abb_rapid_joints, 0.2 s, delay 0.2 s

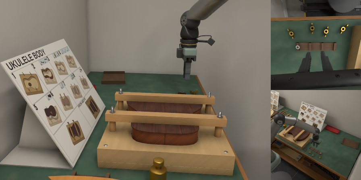R joints 37 29 -8 98 5 53 -51, 420 -362 108, 0 1 -100, -6 100 1, 25. Torso joints 505. Base. Camera 543 750 398, 7 -95 -31, -100 -8 1
MoveAbsJ [37.3,29.2,-8.4,98.4,5.2,53.2,-51.2], vmax, fine, tool0;
g_MoveTo 25.2;
Set_torso [504.8];
Set_base [0.0,0.0,0.0];

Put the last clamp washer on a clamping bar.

MoveAbsJ [41.9,40.1,-9.1,87.8,7.3,52.6,-51.9], vmax, fine, tool0;
